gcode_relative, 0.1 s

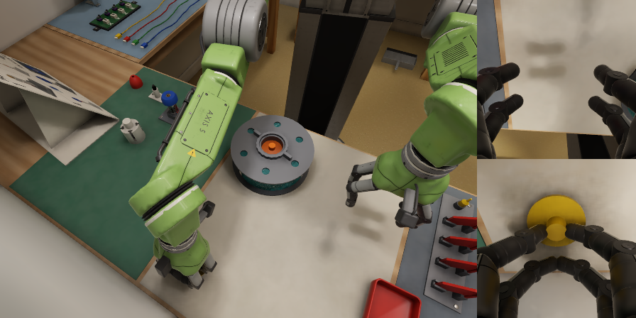R 729 -209 27, 20 -5 -98, 22 98 0, 14, tips 18 -15 145, 18 15 145, -18 5 142, -18 -5 142. L 528 114 116, 0 0 -100, -17 -99 0, 73, tips 19 44 147, 18 -44 147, -18 -44 146, -18 44 146. Base. Camera 771 -59 576, -49 -20 -85, -29 96 -5

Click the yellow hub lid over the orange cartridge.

T1 G91 G1 X-0.5 Y0.0 Z0.5 A0.0 B0.0 C0.0 S0.0
T1 M100 (middle) 0.0 1.1 1.1
T1 M100 (ring) 0.0 -1.1 1.1
T2 G91 G1 X0.0 Y0.0 Z0.0 A0.0 B0.0 C0.0 S72.8
